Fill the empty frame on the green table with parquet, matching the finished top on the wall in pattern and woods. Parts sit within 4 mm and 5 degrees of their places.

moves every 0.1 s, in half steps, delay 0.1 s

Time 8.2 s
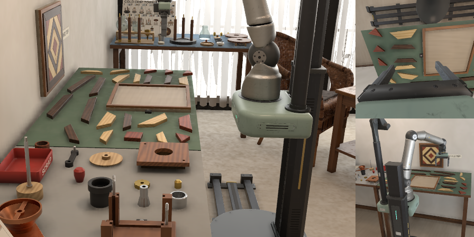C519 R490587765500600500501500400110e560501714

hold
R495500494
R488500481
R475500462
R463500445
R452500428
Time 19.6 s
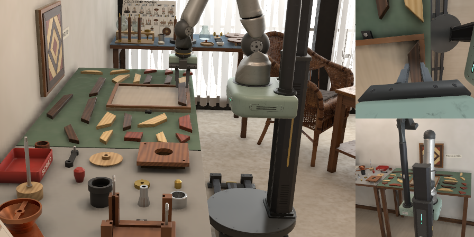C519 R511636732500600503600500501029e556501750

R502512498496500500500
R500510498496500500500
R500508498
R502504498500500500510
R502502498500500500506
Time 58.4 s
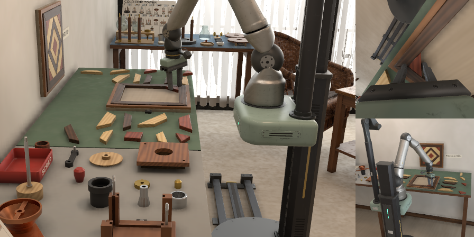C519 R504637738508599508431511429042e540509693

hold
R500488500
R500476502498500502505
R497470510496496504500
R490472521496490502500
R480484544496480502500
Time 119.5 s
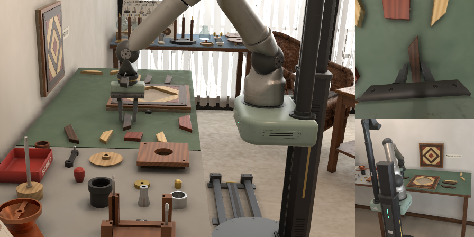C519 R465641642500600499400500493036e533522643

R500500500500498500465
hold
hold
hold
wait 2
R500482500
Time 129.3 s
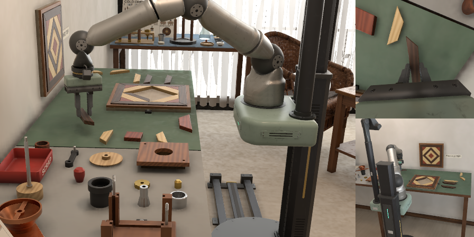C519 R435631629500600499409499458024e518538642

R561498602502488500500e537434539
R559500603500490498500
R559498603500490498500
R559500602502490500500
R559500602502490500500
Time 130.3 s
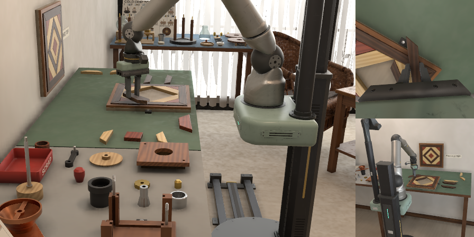C519 R469631686499600499421499439024e535512669

R559504602502490498500
R559506602502488500500
R560506600500488500500
R554504593500490500500
R547504580500492498500
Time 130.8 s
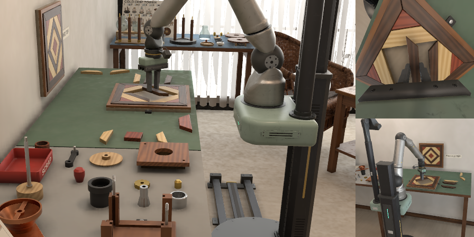C519 R485632713500600499427499431024e540508683

R535504561500494498500
R524504542502496500500
R516502523502498500500
R507500511
R502500504
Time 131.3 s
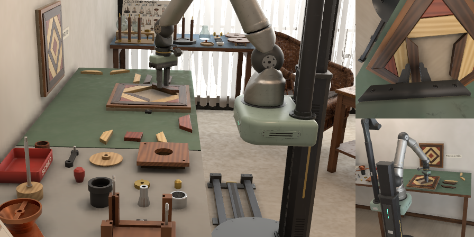C519 R492633724500600500430500429024e541508687

hold
hold
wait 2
R498502500498500498500
R500506500494500495500
R500510500491500493500
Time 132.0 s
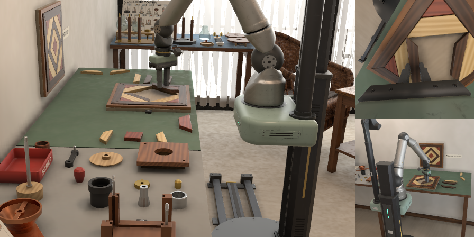C519 R492634724502600498430500429024e540509688

R500508504493500493500
R495506508
R495504506502500500500
R500506504505500506500
R502510502507500509500
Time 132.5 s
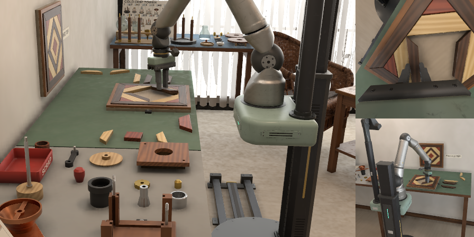C519 R491636725502600497430500429024e537510690

R502508500507500507500
R500504500504500502510
R500500500500500500506
R500500500
hold
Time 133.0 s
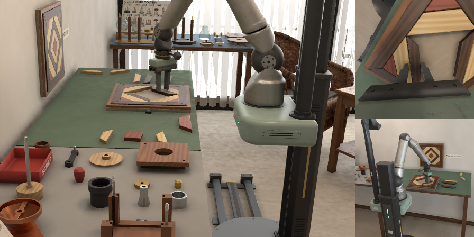C519 R491637725500600499430500429030e538510689

hold
hold
R500488500
R500478502500500500505
R501474512500504500500
R502476526500510500500
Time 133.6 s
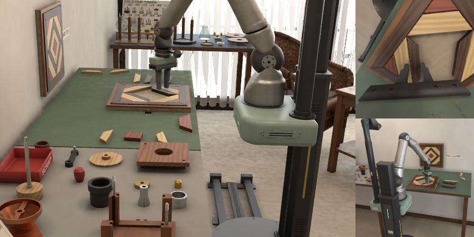C519 R491634726500600499430500429035e540508689

R503484552500522500500
R505494577500532500500
R507498601500544500500e469522529
R510498617500552500500
R509502625500554500500
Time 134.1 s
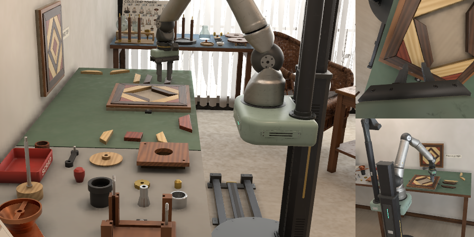C519 R493631749500600499409500458035e535513696

R509508623502554500500
R508512613502550500500
R507514599500544500500
R506514575500532500500
R504510551502522500500
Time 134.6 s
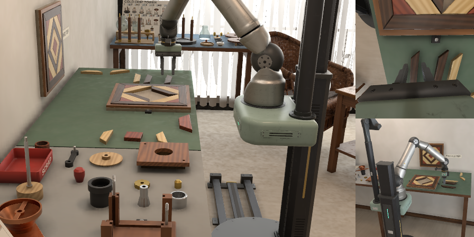C519 R495634778500600499400500500035e526524710

R502506528502514502500
R501504514
R499502506
R500500502
hold
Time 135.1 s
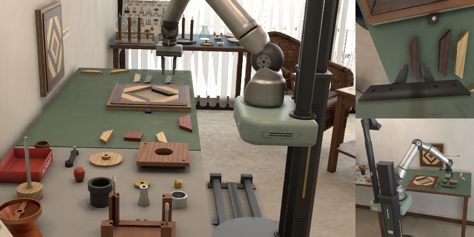C519 R496635782500600499400500506035e525526713

hold
hold
R500512500
R500524502
R500526502
R500522500
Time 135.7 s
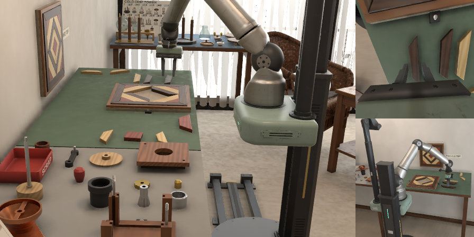C519 R496638783500600500400500506035e523527714

R500516498
R500508500
hold
R500500500
R500500500500502500465
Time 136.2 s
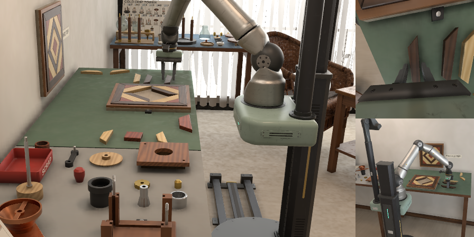C519 R496641783499600500400499506035e523528715

hold
hold
hold
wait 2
R500482500
R500464498
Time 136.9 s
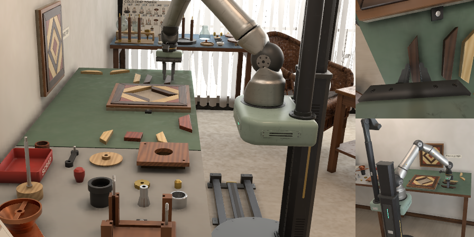C519 R496638783499600500400499507024e523528715

R495456490500502500500
R490462479500506498500
R482476458500514498500
R469490435500520500500
R459496416500528500500
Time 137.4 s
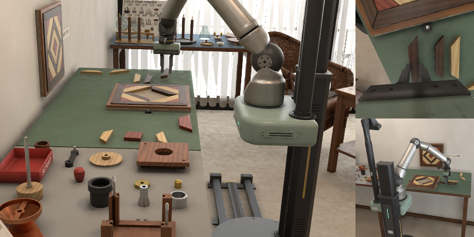C519 R491631773500600500401500517024e525523705

R454496404500534500500
R453496398500536500500
R453500396498536500500e490498425
R453504398498536500500
R450506399500536500500
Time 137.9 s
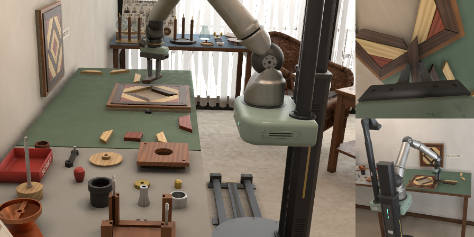C519 R477631743500600500415500552024e523521685

R456508406500532500500
R463510418500528500500
R471506439500522500500
R480504456500516500500
R488504475
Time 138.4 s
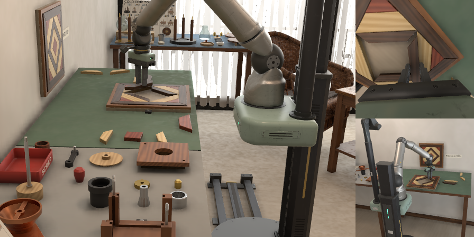C519 R469633725500600500427500569024e521523672

R495502490498502500500
R498500496498502502500
hold
R500500500
hold
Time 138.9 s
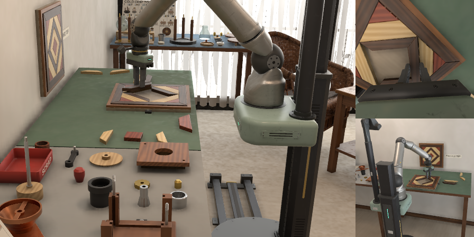C519 R468633724499600499429500570024e521523672

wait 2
R500502500
R500508500496500504500
R500510500491500507500
R502506504493500507500
R503504506
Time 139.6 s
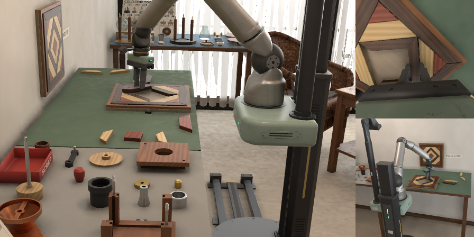C519 R468635724495600495429500570024e521522675

R503504506500500500500
R502506504504500496500
R500510502507500493500
R498510500507500493500
R498504500504500496500
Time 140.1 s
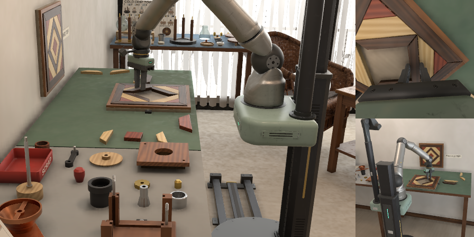C519 R468637725499600499428500570024e519524673

R500500502502500498510
R500500502500500500506
hold
hold
hold
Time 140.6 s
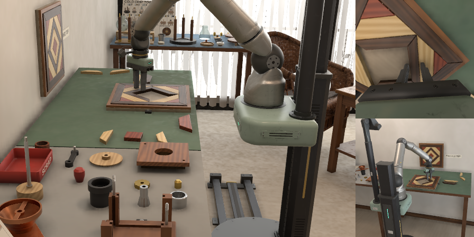C519 R468637725500600500428500570030e519525673

hold
R500490500
R500478502500500500505
R501474510500496500500
R502476524500492500500
R505484553500482500500
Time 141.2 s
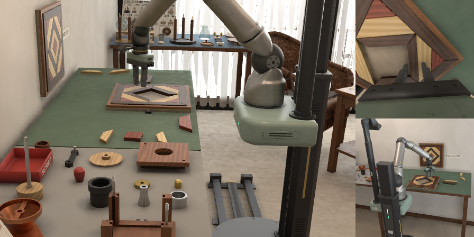C519 R469631729499600500425500566035e521523674

R507494577500472500500
R507498601500462500500
R508498617500456500500
R509502623500454500500
R510508621500454500500
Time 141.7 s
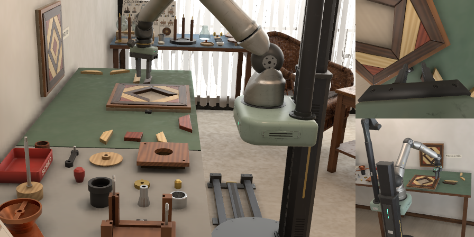C519 R471631759500600499405500533035e518526694

R508512611500458500500
R510514597502462500500
R506512573502472502500e492528549
R504510551500482502500
R502506528500490500500
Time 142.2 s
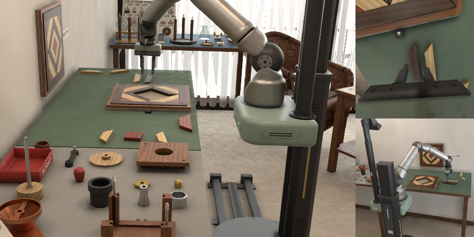C519 R473634780500600499400500506035e515534711

R503502516
R499500506502498500500
hold
hold
R500500498
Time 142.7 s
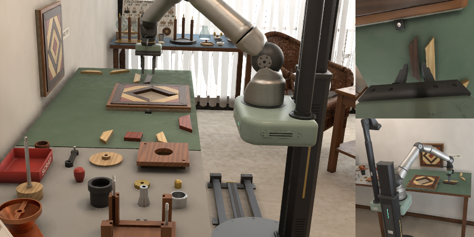C519 R473634782500600500400500504035e515535713

hold
hold
hold
R500512500
R500524500
R500528500
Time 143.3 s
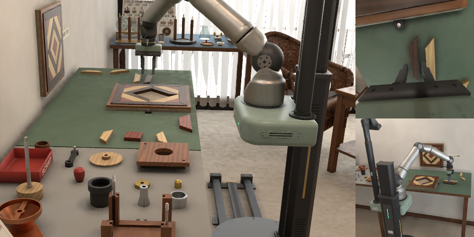C519 R473636782500600500400500504035e515536713

R500524500
R500516500
R500508502
hold
R500500500
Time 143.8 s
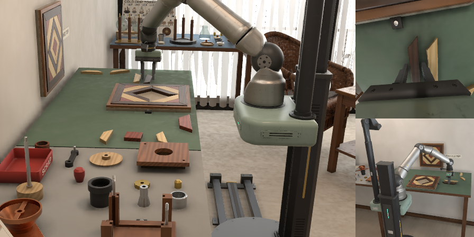C519 R473641782500600500400500504035e514538714

R500500498500500500465
R500500500
hold
hold
hold
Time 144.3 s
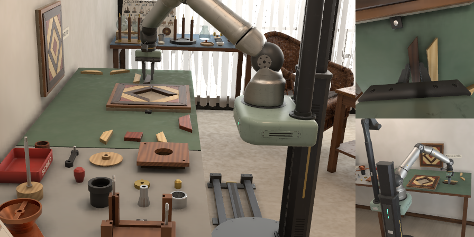C519 R473641782500600500400500504024e514538714

hold
R500482500
R500464498
R503456492500496500500
R505460484498488500500
R507474468498474500500
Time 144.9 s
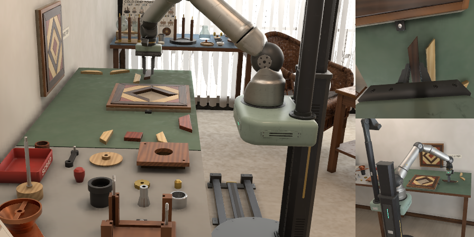C519 R474632780500600500400500500024e517533712

R512490453500460500500
R515496437500446500500
R518494427500434500500
R519496423500430498500
R519498421500432498500
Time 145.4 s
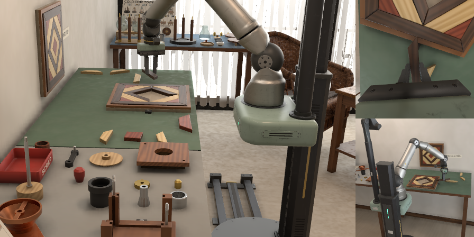C519 R478630760500600500418500443024e525522704

R519500421500432500500
R519500423500432500500
R519500423500430500500
R519502421498430498500
R521502423498432498500
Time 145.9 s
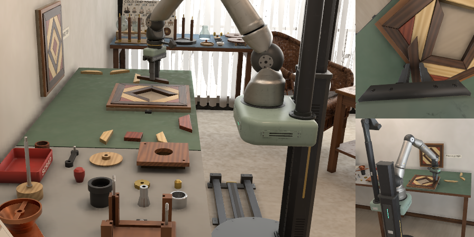C519 R483631741500600500465500406024e535513697

R519502423500432500500
R519502423500432500500
R519504421500432500500
R519504423498430500500
R519504425498432500500
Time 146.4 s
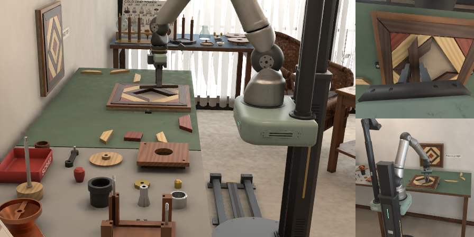C519 R488632719500600500531500405024e544507692

R516506431500440500500
R513506439500448500500
R512504453500460500500
R509504469500472500500
R504502480498484500500
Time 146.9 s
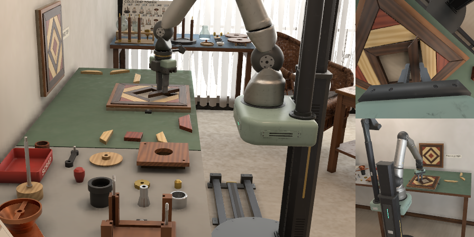C519 R492633704500600500570500429024e548505689

R503500490498494500500
R500500498500498500500
R500500500
hold
hold
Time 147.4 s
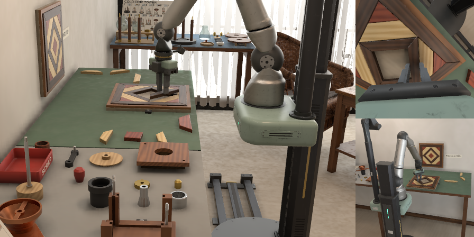C519 R492633703500600500572500430024e548505689

hold
R500500500500500498500
R500504500504500496500
R500510500507500493500
R500510498509500493500
R496506496
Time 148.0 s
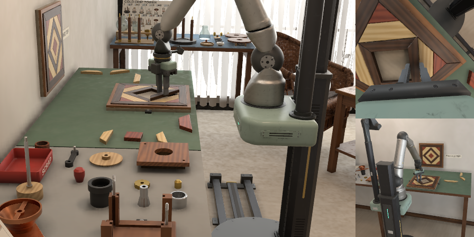C519 R492635703505600505572500430024e545506688

R495502492
R497506494498500502500
R500508496494500505500
R502508500491500507500
R502506500494498505500
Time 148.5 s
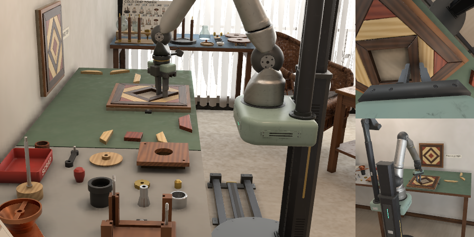C519 R492637702501600501572500430024e545506689

R500504500498500502510
R500500500500500500506
R500500500
hold
hold
hold
